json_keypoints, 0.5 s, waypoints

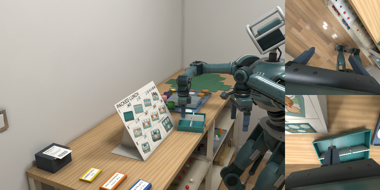R 468 -116 72, -3 1 -100, -36 -93 0, 3. L 336 328 220, 0 0 -100, 0 -100 0, 110. Base. Camera 841 1389 751, -8 -94 -34, -99 10 -3
{"right": {"points": [471.3, -117.6, 191.6, 472.3, -105.7, 71.6, 464.0, -127.0, 71.6]}, "left": {"points": [336.3, 328.1, 340.2, 336.4, 262.6, 220.5, 336.5, 392.5, 219.9]}, "base": [0.0, 0.0, 0.000]}

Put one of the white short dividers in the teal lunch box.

{"right": {"points": [472.1, -118.1, 182.7, 472.3, -107.2, 62.7, 464.9, -126.2, 62.7]}, "left": {"points": [336.4, 328.0, 340.2, 336.5, 262.5, 220.5, 336.6, 392.5, 219.9]}, "base": [-0.1, 0.0, 0.000]}
